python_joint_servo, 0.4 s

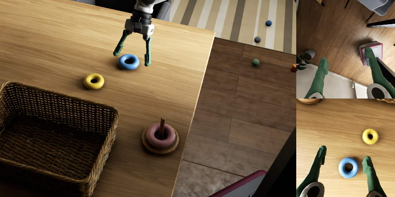R joints -14 63 77 97 -56 113, 307 -535 73, 39 31 -86, 61 -79 -1, 100. L joints 46 40 46 -147 99 166, 532 383 182, 0 0 -100, 0 -100 0, 100. Torso joints 819. Camera 720 244 871, -35 -56 -75, -88 48 5
right.servo_j([-0.243, 1.103, 1.345, 1.687, -0.986, 1.965])
right.gripper.move(0.100)
left.servo_j([0.800, 0.703, 0.809, -2.571, 1.724, 2.901])
left.gripper.move(0.100)
torso.move(0.819)

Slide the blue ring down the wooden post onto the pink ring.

right.servo_j([-0.181, 1.098, 1.125, 1.752, -0.984, 1.888])
